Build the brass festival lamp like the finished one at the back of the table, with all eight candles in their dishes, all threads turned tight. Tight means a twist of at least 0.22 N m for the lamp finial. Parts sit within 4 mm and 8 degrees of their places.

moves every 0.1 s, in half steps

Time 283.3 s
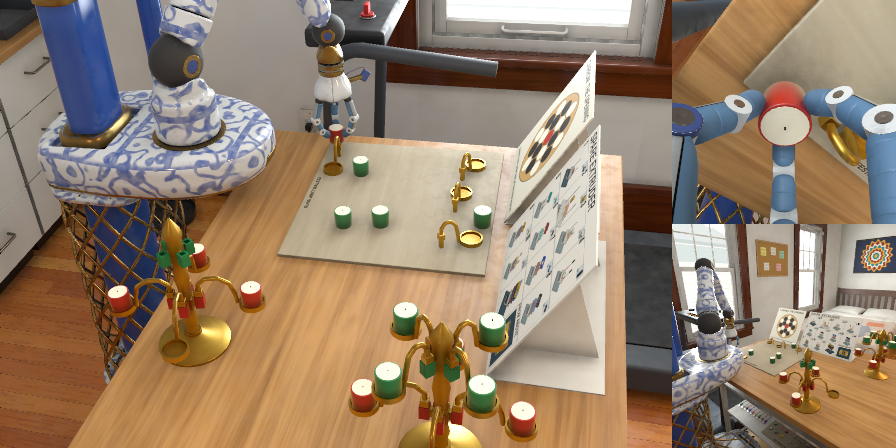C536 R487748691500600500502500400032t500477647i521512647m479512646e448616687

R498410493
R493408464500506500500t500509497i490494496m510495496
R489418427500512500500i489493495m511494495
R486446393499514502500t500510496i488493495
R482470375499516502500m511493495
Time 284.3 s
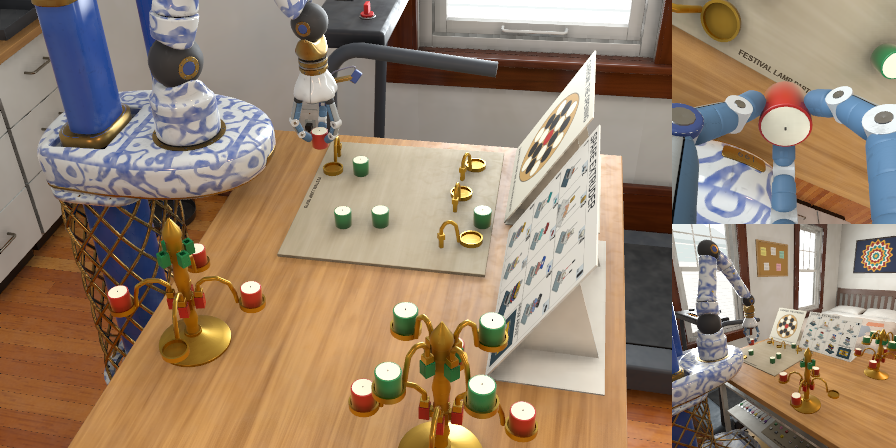C536 R480724640501600501477501403032t500477646i521512647m479512646e430599657

R480484366497518500500e510502478
R480486366497518500500e520504478
R483486365497518500500e533508475
R481484364497518503500e541512474
R480484366497520503500e549518471
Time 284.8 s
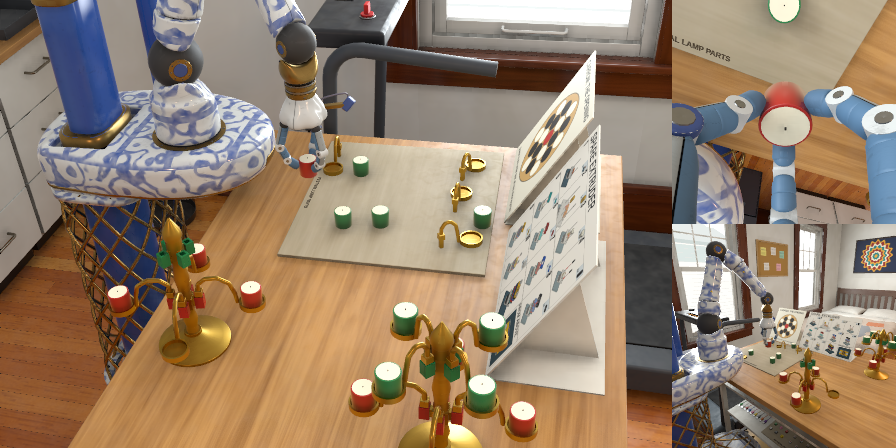C536 R475720605500600501461501408032t500477646i521512647m479512646e436600650

R480484366497520500500e553522463
R481484364497518500500
R480484366497518500500
R482484367497518500500t500508497i490493495m510494496
R480484368497518500500t500509497i488492495m511494496
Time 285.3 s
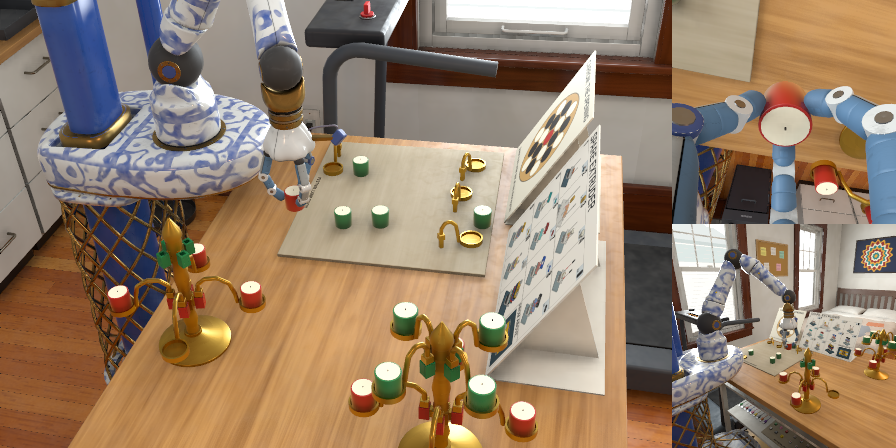C536 R470715569500600501446501416032t500477646i521512647m479512646e450607636

R480484368498518499500
R480486368498518499500m511493495
R477486369497518500500
R472488369497520500500
R464494373498520499500
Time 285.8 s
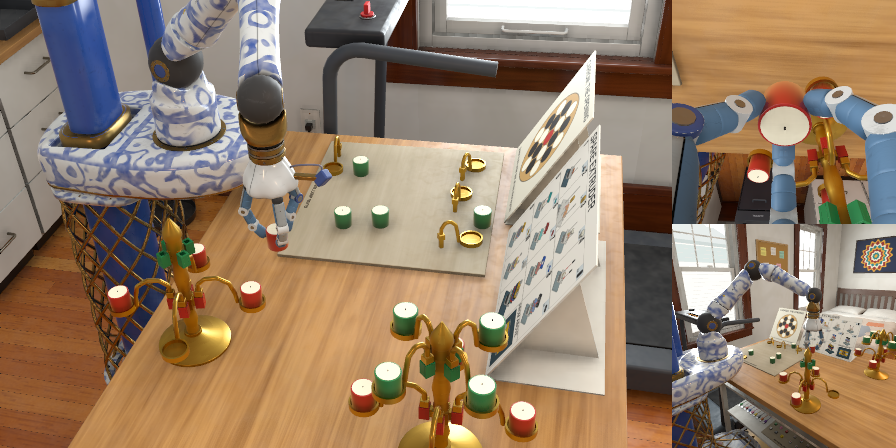C536 R464712535500600501432500427032t500477647i521512647m479512646e457621613

R450504377498520499500
R437514387497522500500
R420526399497522500500
R408534413498522499500e460560422
R402544431498522499500
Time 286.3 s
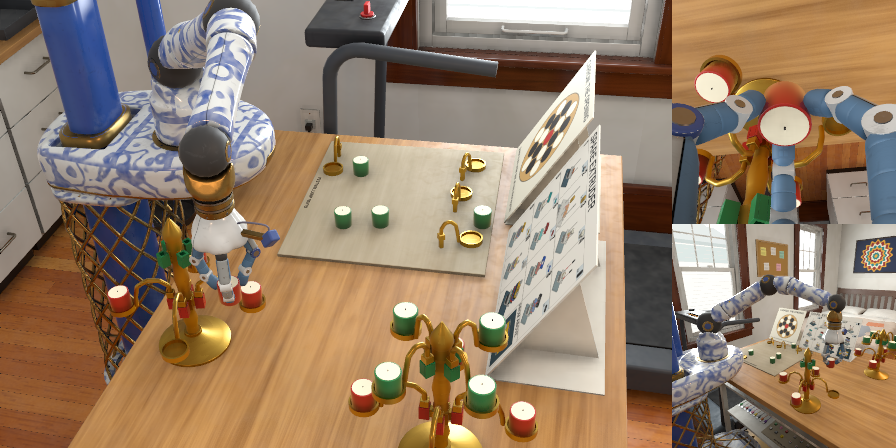C536 R444718508500600501419501441032t500477647i521512647m479512646e450637588

R401548448497520500500
R408544464497516500500
R422538476497512500500
R444528483497508500500t500508497i491493496m510495496
R463520488499506502500t500507498i492494497m508496497
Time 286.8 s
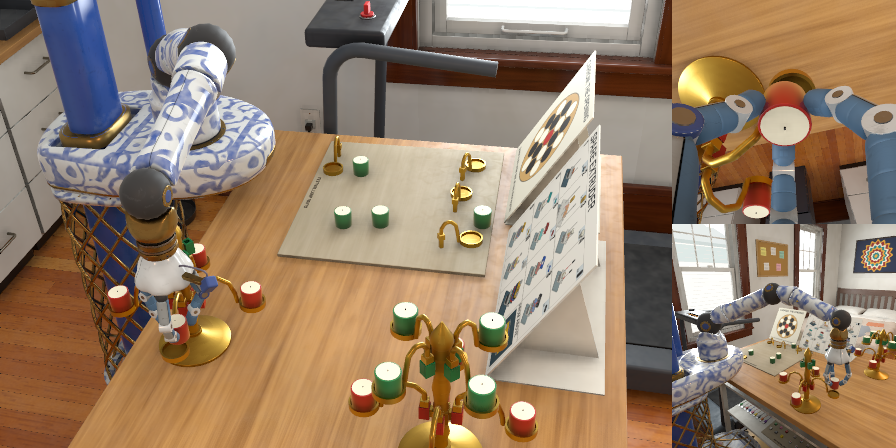C536 R424728500500600500413500451032t500477647i521512647m479512646e439646577

R481510495500504500500t500507497
hold
Ri491495496
hold
R500498500
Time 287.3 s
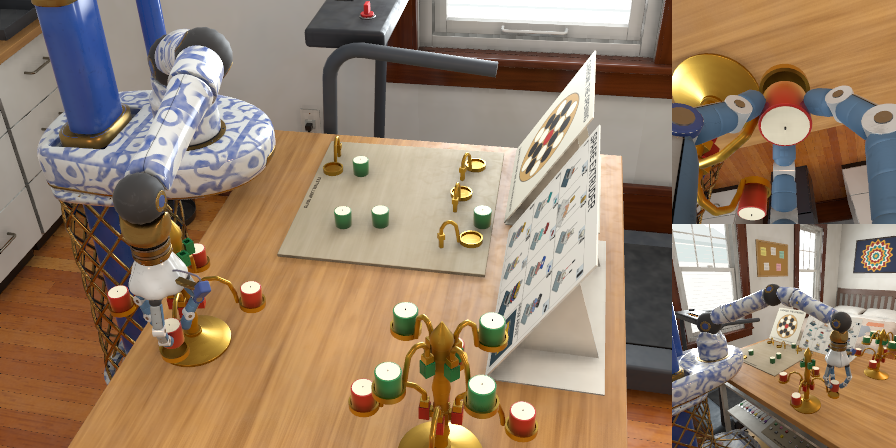C536 R422729499500600500412500452032t500477647i521512647m479512647e438647576

hold
hold
R500498500
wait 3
R500510500501500498500
R499520502
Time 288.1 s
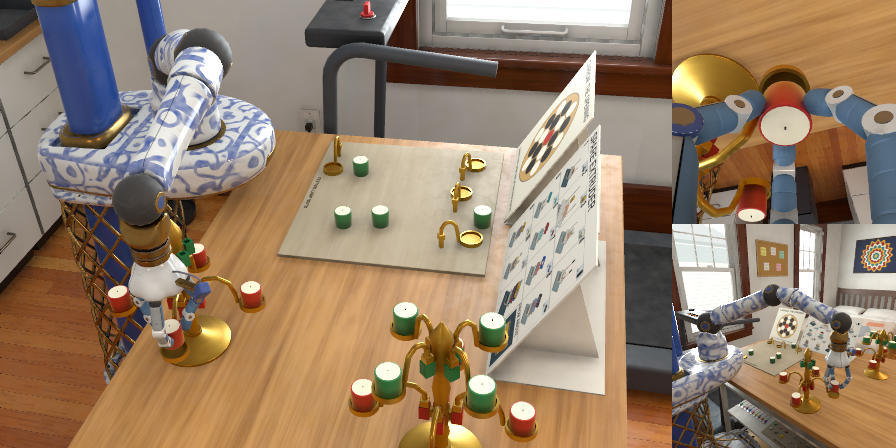C536 R422729499500600501412501452032t500477647i521512647m479512647e437648576

R499522502501500498500
R500518500
R500514500
R499512502t500505498i493496497m505496497
R499508502t500502499i498499499m502499499
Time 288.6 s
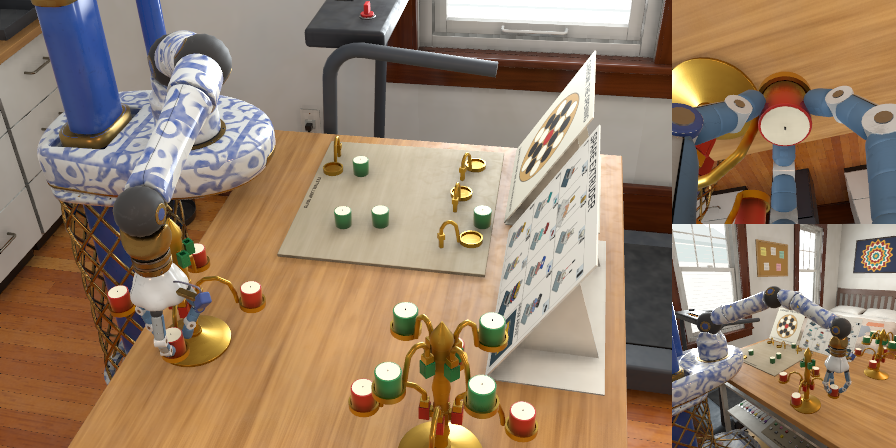C536 R422735499501600501412502452032t500476647i521512647m479512646e437650575

R500502500t500499500i501500500m500501500
Rt500499500i501500500m499501500
Rt500498500i502501500m499501500
Rt500498500i502501500m498501500
Rt500495500i504503500m495502500
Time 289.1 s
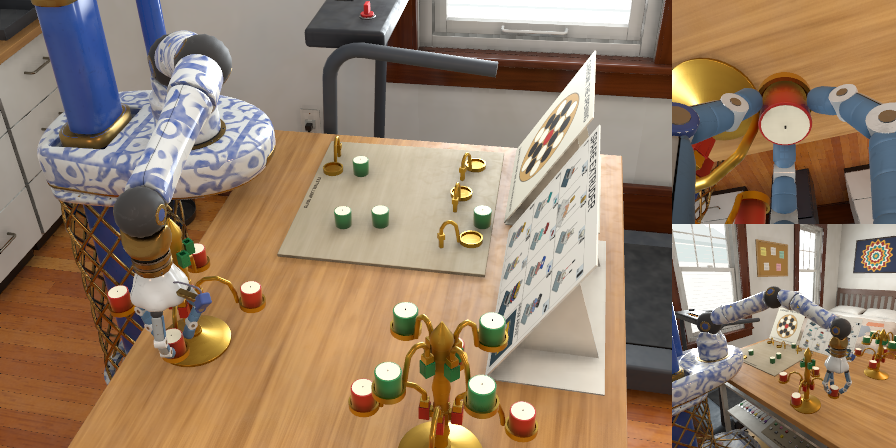C536 R422735499501600501412502452038t500474647i524514647m477514647e437650575

Rt500494500i505503500m494503500
Rt500495500
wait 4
Ri499500500
hold
hold
R504478501
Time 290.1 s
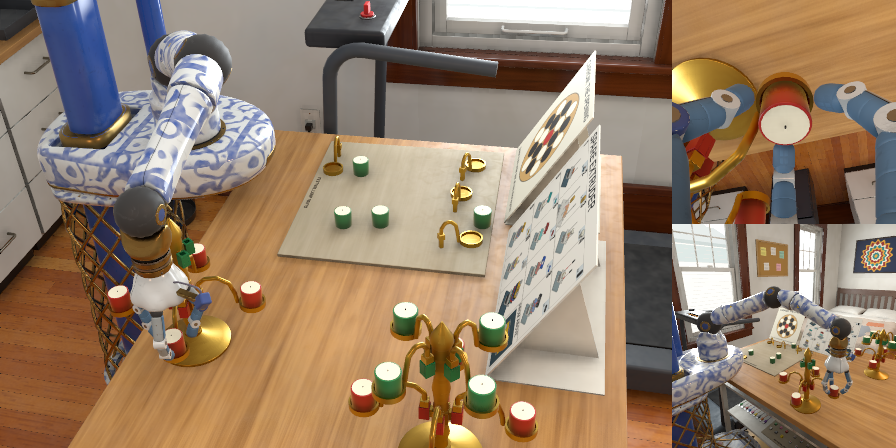C536 R422735499501600501412502452049t500468647i528516647m472516647e437650575

R513458500500496500500t500498500i502501500m499501500
R537446499500488500500
R565444499500482500500t500498500m499501500
R590438500499476502500t500498500i502501500m498501500
R603436503499472502500t500498500
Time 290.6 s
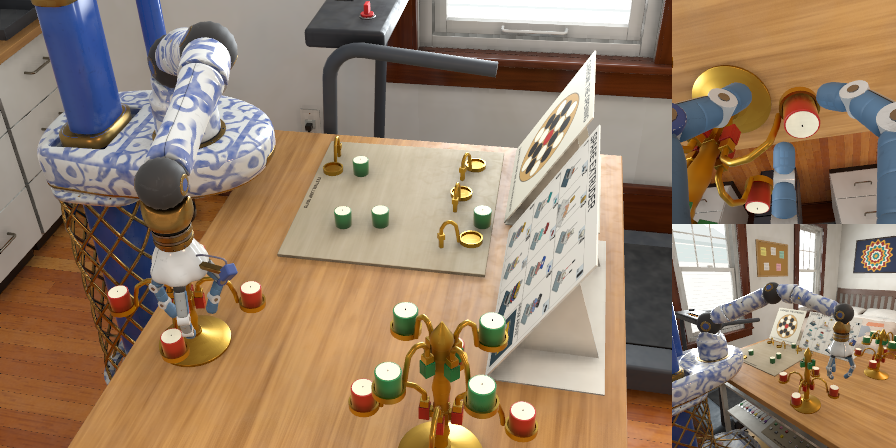C536 R434721499501600501419501442053t500465647i530517647m470517647e441645579

R612444514500468500500t500497500i503501500m497501500
R617458527500466500500t500498500i502501500m498501500e546490529
R613476548500466500500t500498500m498501500e556480545
R611496564500466500500e559474558
R603514576500468500500
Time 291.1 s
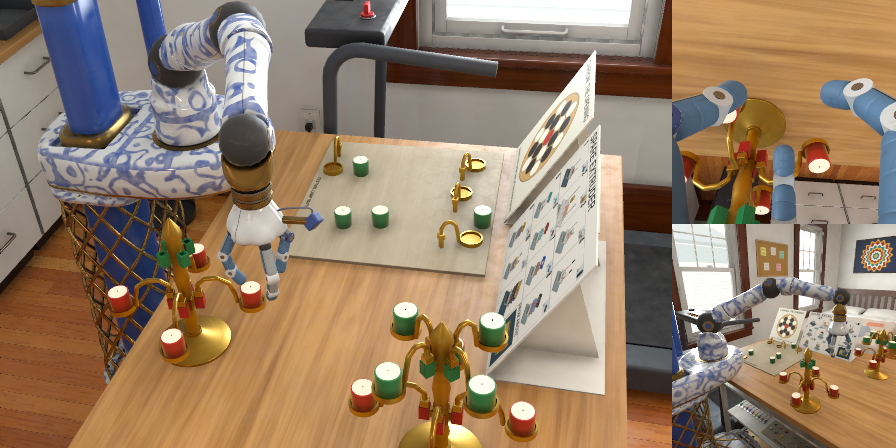C536 R464712509500600500440500420059t500462647i532519647m467519647e453640589

R598522582500468500500
R594526584501470498500
R593528585501470498500
R594528584500470500500
R594528584500470500500
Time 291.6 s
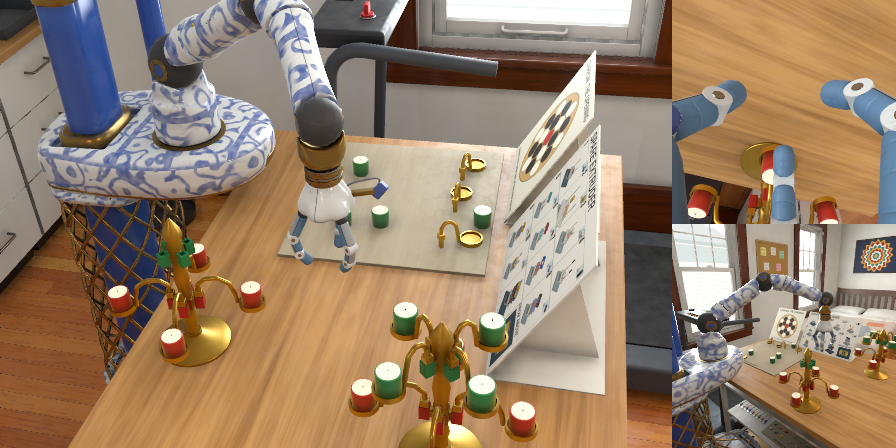C536 R490719531500600500465500406060t500462647i532519647m467519647e465634606

R594528584500470500500
R594528584502470501500
R596528585502468501500e536514547
R594528584501468498500e535518546
R594528584501470498500e531520541
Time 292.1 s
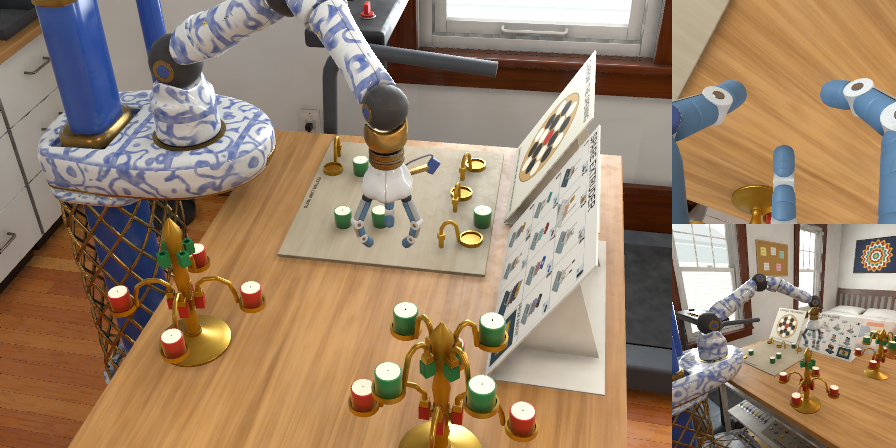C536 R515727554500600500493500400060t500462647i532519647m467519647e475636619

R594528584501470498500
R594528584500470500500
R594528584500470500500
R593528583501470498500
R588526576501472498500
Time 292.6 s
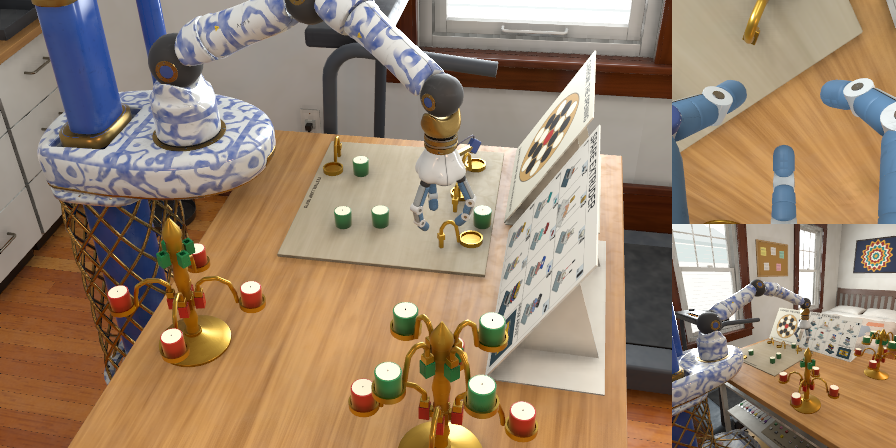C536 R540734576499600500521500402060t500462647i532519647m467519647e483645627

R575522566500476497500
R563518556500480497500
R547512541501484498500
R531510528500490500500
R514506514
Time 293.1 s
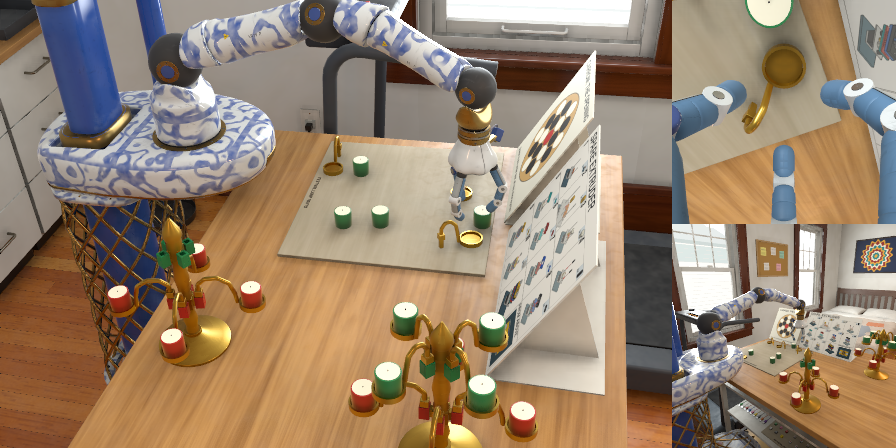C536 R554739589499600500536500407060t500462647i532519647m467519647e488655630

R503500505501498498500
hold
hold
R500516500t500503500i498499500m503499500
R500536500t500505499i494497498m505497499
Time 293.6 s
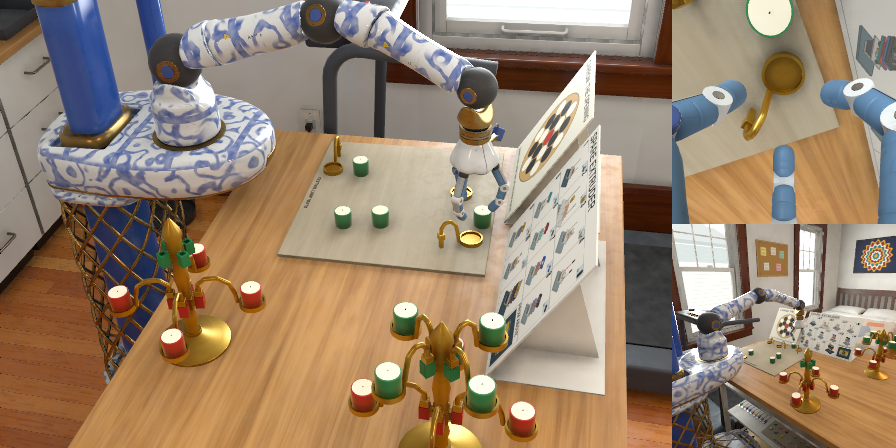C536 R555739590500600500538500407060t500462647i532519647m467519647e488656630

R501552498t500502500i498499500m502499500
R500558500
R497558500500500497500i501501500
R497554500
R498542499
